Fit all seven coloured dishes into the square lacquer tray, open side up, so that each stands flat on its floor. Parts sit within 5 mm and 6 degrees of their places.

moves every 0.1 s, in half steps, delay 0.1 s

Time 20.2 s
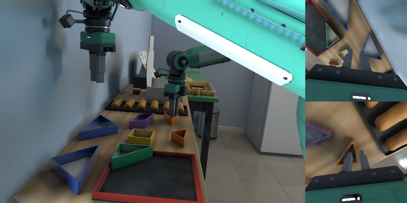C514 R526578496500600501549500587021e613503524 L463533425500600500436500577020e494477337

hold
R500498498500500500500
hold
hold
hold
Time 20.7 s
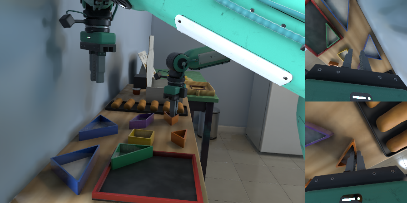C514 R526579496500600500548500588005e613503524 L463533425500600500436500577020e494477337

R502494498
R502478498
R502458494e502484498
R500438486500502500500e498476496
R496426474e490472494
R488438442500506500500e468470490
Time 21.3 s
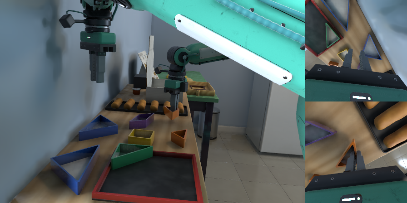C514 R526571495500600500549500587005e614500523 L463533425500600500436500577020e494477337

R477458408500510500500e442466484
R473478386500510500500e424464478
R471490378500510500500e414466473
R471496374498512500500e406468467
R471500372498512500500e402470459
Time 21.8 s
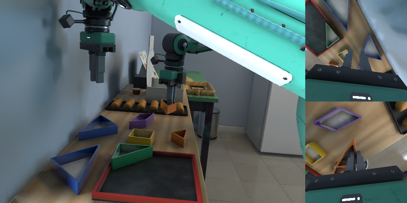C514 R519561468500600501556499583005e593489517 L463533425500600500436500577020e494477337

R471498372498512502500e402470451
R471498372498512502500e400474443
R469498372498512502500e400476435
R469500372498512502500e402480429
R471498372498512500500e406484421
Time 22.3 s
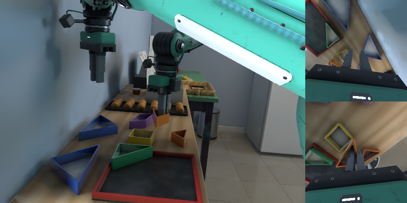C514 R511562435500600501566499575005e567481500 L463533425500600500436500577020e494477337

R471496372498512500500e409486415
R471498374500512502500e415492410
R471500376500512502500e421496406
R473510388498510500500e433502412
R477516406498508502500
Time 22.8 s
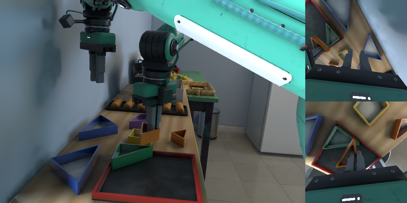C514 R504562405500600501573499568005e549478480 L463533425500600500436500577020e494477337

R488520442498506502500
R494520472
R498514492
hold
hold
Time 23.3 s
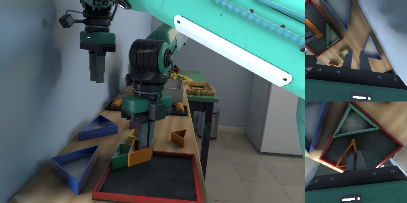C514 R500567390500600500576500565005e540480469 L463533425500600500436500577020e494477337

hold
R504502504502502500500
R506508508
R504514506502500502500
R502520502
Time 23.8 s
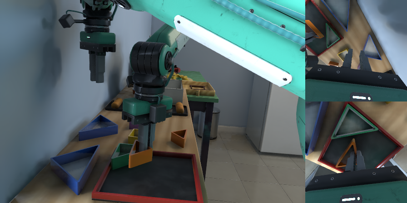C514 R501569392500600501577499564005e540481469 L463533425500600500436500577020e494477337

R502522498
R502522498
R502520500
R502520500
R502516500
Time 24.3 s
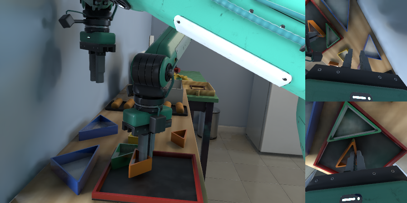C514 R501575392500600502576499564005e539483469 L463533425500600500436500577020e494477337

R500510500
R500506498
R502504498500500500515
hold
hold
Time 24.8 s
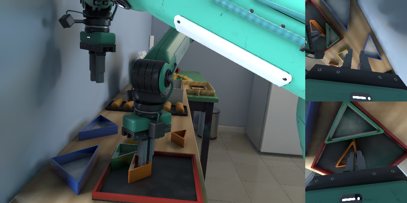C514 R501577392500600501576499564018e538485468 L463533425500600500436500577020e494477337

hold
R502494500
R502478500
R502460502e510480504
R506446520500506500500e522472520
R510442544500516500500e536472540
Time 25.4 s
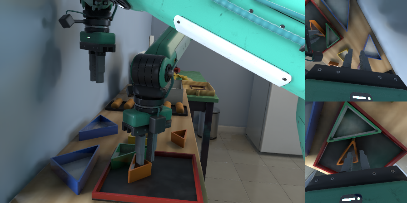C514 R501573392500600501576499564020e539483469 L463533425500600500436500577020e494477337

R516456580498526500500e552478564
R521474610498536500500e566486582
R523484626500542500500e577494590
R525488628500542500500e581502586
R523488628500542500500e584504580
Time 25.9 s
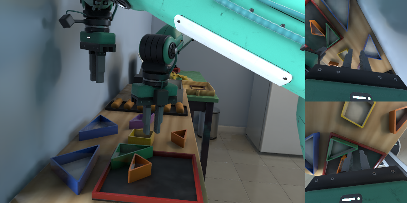C514 R505563419499600500592500538020e560477492 L463533425500600500436500577020e494477337

R523490628500542498500e584510574
R523490628502542498500e584512566
R523490628502544500500e586514559 L504500498500502500500
R523488628502544500500e586516551 L514508498500510500500
R523488626500542500500 L528520500500520500500
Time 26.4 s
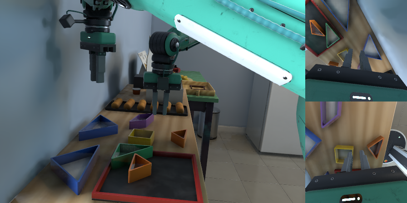C514 R511561454500600500600500498020e585480510 L464533425500600500437500578020e494477337

R521490614500538500500e574544546 L546536502500536500500
R519492600502534500500e558542536 L562548506500550500500
R512494572502524500500 L574558508500560500500
R506494540502514500500 L580562506500564500500
R504496516 L580564506500564500500
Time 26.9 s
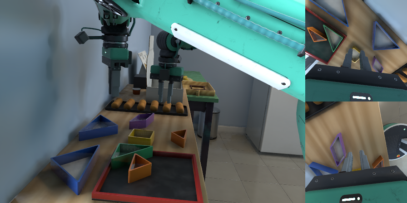C514 R515559479500600499595500470020e599487518 L477544427500600500469500595020e492480336

L574562506500560500500
L558570506500546500500e494534516
L538572504502528498500e494534516
L518558500500514498500
L506536496
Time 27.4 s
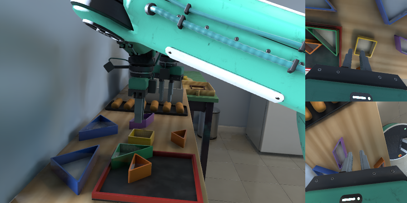C514 R516559482500600500595500468020e600488518 L494565429500600500517500599020e490490339

L502516496
hold
hold
hold
hold
R482502498 L498510498502500500500
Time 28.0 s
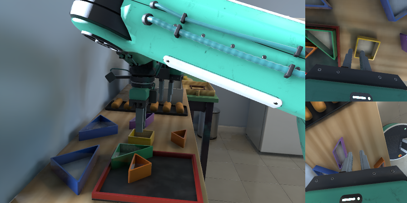C514 R516559481500600500595500468020e600488518 L494568429500600500518500598020e489491339

R462506498 L498522500
R432514498 L498532498
R414520501e416498470 L500532498
R412526501e416502468 L500526498
R426526500e428512472 L502520498
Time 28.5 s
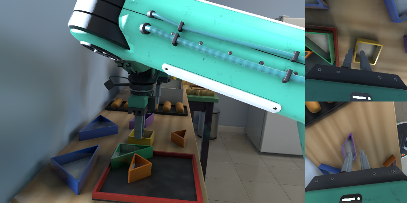C514 R502562482500600500595500468020e588487514 L494574429500600500518500598020e489495340

R456526500e454516484 L504512498
R482524498e476514492 L504506498500500502480
R498514498 L502500498
R502504498500500500500
hold
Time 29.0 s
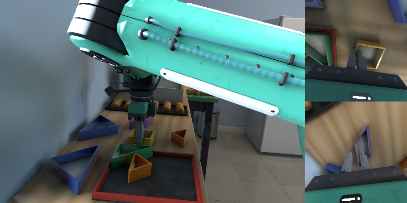C514 R491569482500600500595500468020e577490510 L494578429499600500518500598006e489496341

hold
hold
L502496498
L502480498
L502458496
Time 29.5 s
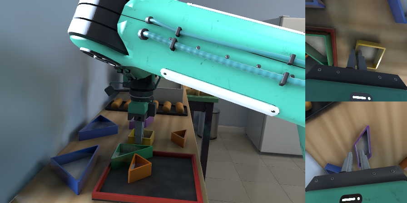C514 R491569482500600500595500468020e577490510 L494577429499600500518500598005e489496340

L504432492502496500500
L508420484502490500500
L514436464500478500500
L526464444500466498500e500462456
L534484424500450498500
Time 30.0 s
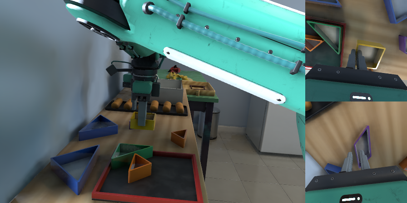C514 R491569482500600500595500468020e577490510 L496562424499600501506499600005e489487335

L541494408500438498500
L545498400500434498500
L545500400500434498500e508462428
L539506412500442498500
L532512432498454500500
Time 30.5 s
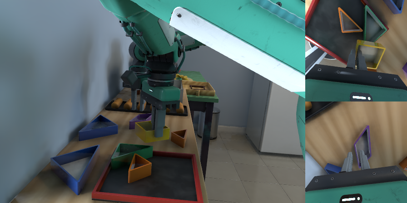C514 R491569482500600500595500468020e577490510 L508562398500600501446499584005e491475312

L520520458498472500500
L510524482500488500500
L504516494500496498500
hold
L500498498
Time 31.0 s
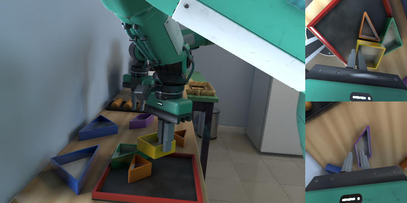C514 R491569482500600500595500468020e577490510 L510566393500600500435500576005e490475310

hold
R502498498
R500508496 L502504500500500502500
R500520492500498502500 L502510500498502504500
R500528492 L502516500
R502530496 L500518500
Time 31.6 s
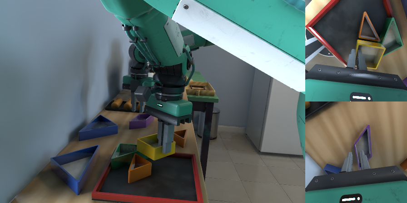C514 R491571482500600500595500469020e577491510 L510567393499600500436500577005e490475311

R502526498 L496520498
R502520498 L494522496
R502512498 L496522496
R502506496500500500480 L500520498
L502514500
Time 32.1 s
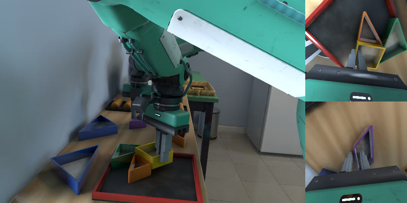C514 R491578481500600500595500469020e576494511 L509574393499600499436500577005e489478313

L502510498
L500506498
R500496498 L502504498502500500515
R502482498
R502462498 L502498498500500500500
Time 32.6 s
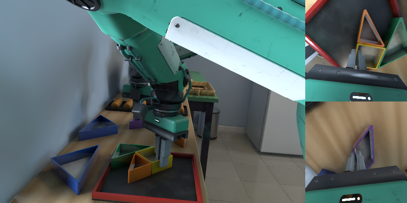C514 R491579481500600500595500469006e575494511 L509576393499600500436499577005e488480313

R502438492 L500480496
R500426480e498468488 L502460496e510478490
R496434450500496500500e484466478 L508442488e514468480
R494452420500494500500e468472472 L516436478e514468468
R489474396500494500500e454480464 L530450454e512472454
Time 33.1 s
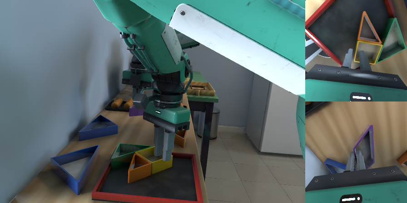C514 R490563474499600500596501471006e574486507 L510567392499600500436499577020e491474309

R487488382500492500500e442484456 L546470434e514478444
R487496378500492500500e438488450 L554480424e514482438
R487496378500492500500e438488446 L554482424500500498500e514484440
R489498378500492500500e436490442 L542486442
R487498378498492500500e436494436 L526492464
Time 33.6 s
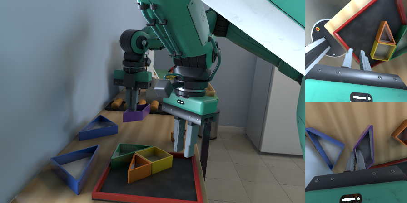C514 R487561446500600500597500476006e562482497 L521560376499600500436499577020e494469296

R487498380498492500500e438496432 L512496484
R487498382500492500500e440496428
R489498380500492500500e442498424
R489498380500492500500e446502420
R489498380498492502500e448504416
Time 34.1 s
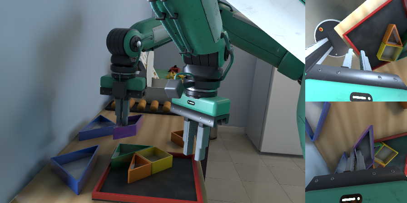C514 R483561414500600500599500484006e546480478 L524559372500600500436500577020e495468292

R489500384498492502500
R491506398500492500500
R494516418500494500500
R496522452
R500520480 L504498502
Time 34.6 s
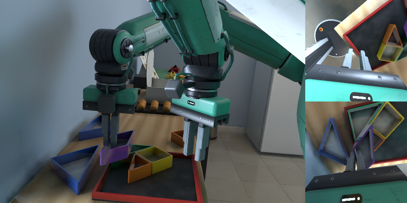C514 R480563385500600500600500491006e534482457 L524559371500600500436500577020e495468292

R502510496
hold
R502498500500498500500
hold
hold
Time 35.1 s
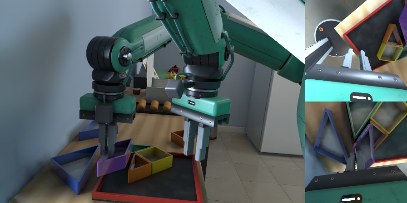C514 R480566382500600500600500491006e532484455 L525559372500600500436500577020e496468292

hold
hold
R504498504 L504498502
L504498504
R504496504
hold
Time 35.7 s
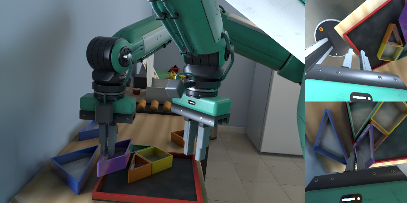C514 R480567382500600500600500492006e532484455 L525559372500600500436500577020e495468293

hold
hold
R502506498500500498500
R502514496
R502518496
R502518500
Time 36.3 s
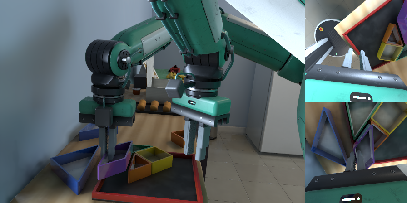C514 R480569382501600500600499492006e532485454 L525559372500600500436500577020e495468293

R506520508
R508522512
R506520510
R504520504
R504514500e496504492
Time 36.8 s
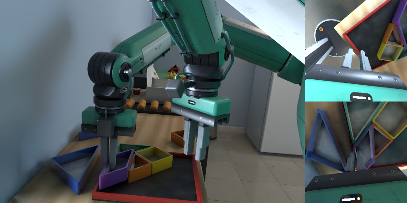C514 R481575384501600500600499492006e531489456 L525559372500600500436500577020e495468293

R502510500e496504492
R502504500
R502502500500500500515
hold
hold
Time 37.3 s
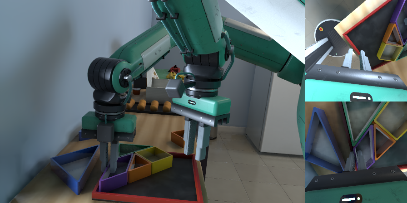C514 R481577383501600500600499492021e531489455 L525559372500600500436500577020e495468293

hold
R504496502
R504480502
R504460504
R514440514
R530430530
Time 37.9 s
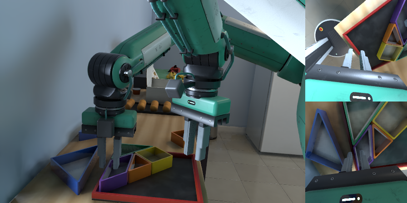C514 R481573384501600500600499492021e532487455 L525559372500600500436500577020e495468293

R550432554
R568440574
R579446586e569458586
R581450588500500500500e577462586
R581452586e581474586
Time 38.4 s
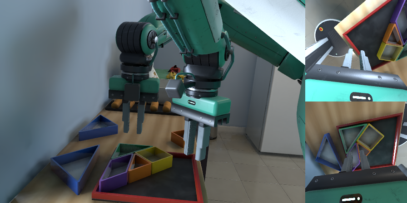C514 R495557399500600500600500492021e545475473 L525559372500600500436500577020e495468293

R581454586e586482583
R581454588e592488581
R581452588e598494579 L500500502
R581452588e604500575 L492500514
R579454586e606508569 L478500530
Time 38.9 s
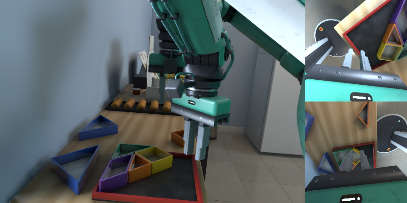C514 R518543425500600500600500492021e576469500 L524559373500600500436500577020e495468294

R572458578500500500500e600514557 L460502554
R560464564e584516544 L444504574500502500500
R542476546e558514530 L433504588
R526484528 L427504594502502502500
R512492512 L423506596502502502500
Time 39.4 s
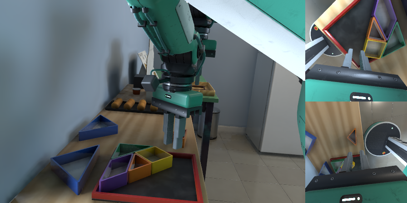C514 R533534442499600499600501492021e597473511 L510560391500600500437500578020e491473309

L423506596
L425504596502504500500e494534582
L425504598
L427504598502502502500
L427504596502502502500
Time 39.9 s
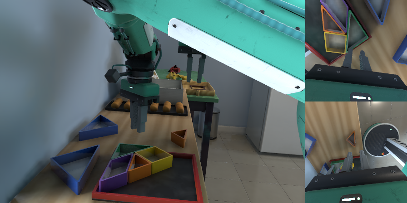C514 R534533443500600500600500492021e598473511 L491562415501600500439501579020e490480327

L423504598502502502500
L425504596502502502500
L435508586
L446514570502502504500
L464516544
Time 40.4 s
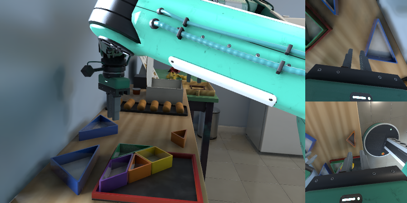C514 R534533443500600500600500492021e598473511 L471564441501600500440501580020e494494352

L480516520
L492510506
hold
L502498498500500500500
R502498498
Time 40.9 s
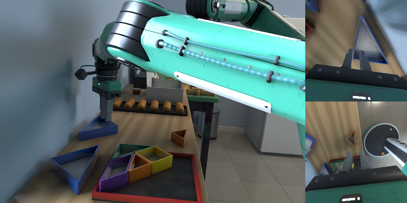C514 R534533443500600500600500492021e597473511 L466568448499600500441499580020e497501361

hold
hold
hold
R500498494 L500498494
R500498492 L500496492
hold
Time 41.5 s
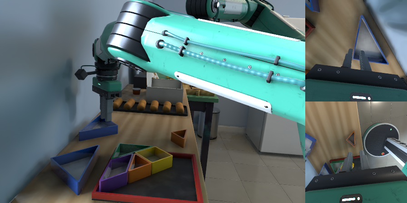C514 R534533443500600500600500492021e597473511 L466568448500600500441500580020e497500360

hold
hold
R496514498500490500500 L502512494500502500500
R488532496500476500500 L500528492500504500500
R478554494502460500500 L498534492
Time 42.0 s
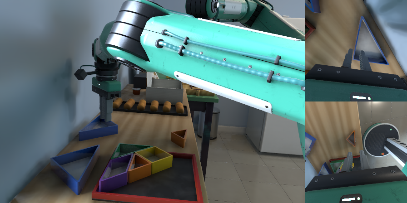C514 R533534442500600499600500495021e596473511 L466569447500600500441500581020e497501360

R470572492502446500500e454530498 L500532496
R468582492502440500500e450536498 L502526498
R470582494502442500500e452540498 L502520498
R478584494500456500500e458542500 L502512496e504508508
R486580494500472500500e464540500 L502506496500500500480
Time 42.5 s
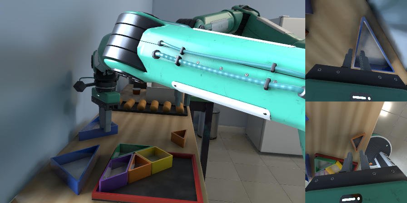C514 R525556441501600500589499545021e583484511 L465578447500600500442500581020e496505360

R494562496500486502500e476530500 L502500498
R500540498
R502518498
R502504498500500500500 L504496498
L504482496
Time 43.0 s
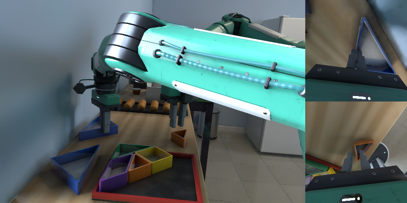C514 R524569441500600500585500553021e580488511 L465578447500600500442500581006e497505361

L502462496
L504438492502496500500
L512424482502490500500
L524434458500474500500
L540454436500458500500
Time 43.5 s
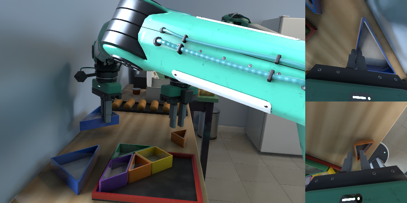C514 R524569441500600500585500553021e580488511 L466567445500600500439500579006e496498357

R500498496 L552476418500446500500
L559490404500438498500e483440412
L563496400500434498500
L563496400500434498500
L565498400500434498500
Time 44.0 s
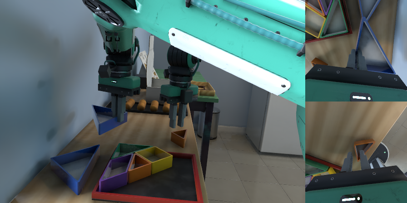C514 R524569441500600500585500553021e580488511 L480561424500600500408499540006e492481335

L563498400500434498500
L561498400500434500500e518448430
L561498400500434500500e526444434
L563498400498436498500e528448436
L561500402498436498500e530454440
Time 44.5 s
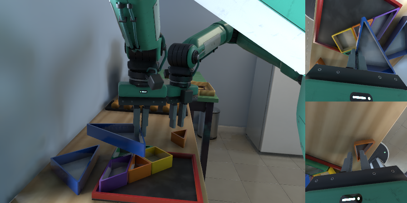C514 R524569441500600500585500553021e580488511 L497561398500600501402500479006e495466313

L555508414500442500500
L546516428500454500500
L528520454498470500500
L514520478498486500500
L506512492
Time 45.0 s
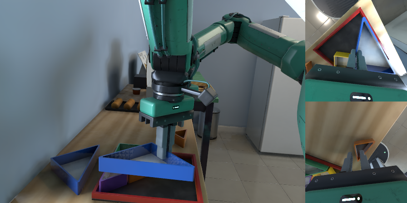C514 R524569440500600500585500553021e580488511 L510565377500600500423500437006e502457301

L502504498
hold
hold
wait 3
R502498500 L500498500
hold
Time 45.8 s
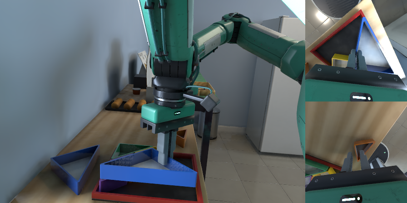C514 R524569441500600500585500553021e579488511 L510566377500600500423500436006e502457302

L502498500
hold
hold
R502512496 L506504498498498502500
R500526496 L510510496
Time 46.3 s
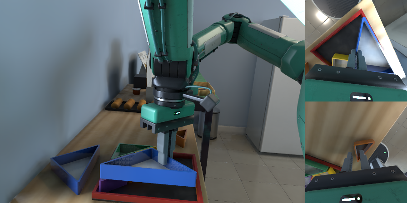C514 R524569441500600500585500553021e580488511 L510566377500600500423500436006e502457302

R500532496502498500500 L508516496498500502500
R500532498 L502520498
R502526498500500502500 L500520500
R502520498 L500520502
R502512500 L500520502
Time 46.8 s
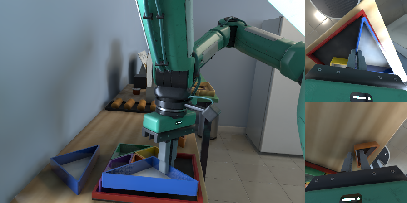C514 R524578440500600500584500554021e577493511 L511572377499600499423499436006e500459307

R502508500500500500480 L500520498e484522506
L500516498
L500510498
L502504498
R502496498 L502502498500500500515
